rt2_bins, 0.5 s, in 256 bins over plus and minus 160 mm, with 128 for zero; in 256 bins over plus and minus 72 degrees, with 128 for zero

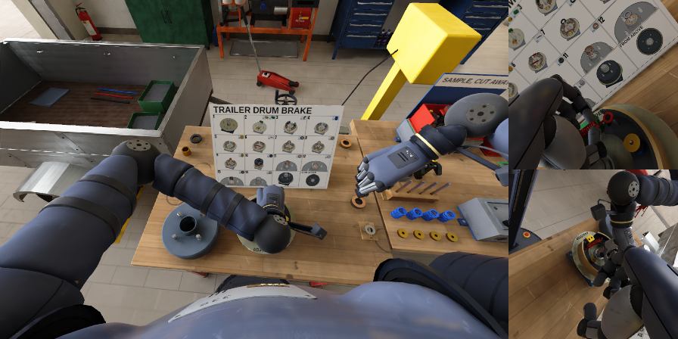R 291 -311 1091, 0 0 -100, -18 98 0, 13, tips 18 27 106, 17 66 107, 6 43 74, -10 41 66, -21 39 59. L 349 -100 944, 17 -1 -98, -95 24 -17, 0, tips 19 -35 106, 19 -56 107, 7 -45 63, -10 -43 56, -22 -42 51. Base. Head -7 56. Camera 121 -9 1500, 55 -7 -83, -13 -99 0

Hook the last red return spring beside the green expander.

0 128 128 128 128 128 128 221 128 128 128 128 128 128 128 128 128 128 128 128 128 128 128 128 128 117 129 128 127 254 128 128 128 128 128 128 128 128 128 128 128 128 128 128 128 128 128 128 128 128
